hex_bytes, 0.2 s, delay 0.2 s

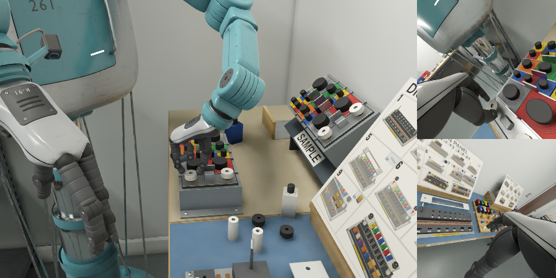R -147 240 301, 0 100 0, 77 0 -64, 96, tips 15 -12 123, 21 106 124, 4 106 125. L -43 417 662, 1 100 1, 99 -1 -14, 12, tips 15 -28 124, 15 -67 125, 7 -44 63. Base. Camera 512, 0 46 89, 100 1 0

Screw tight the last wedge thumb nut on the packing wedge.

80080080080080080000080080080080080080080080080080280A8027F5817303D4D80080080080080080080080F838800800800
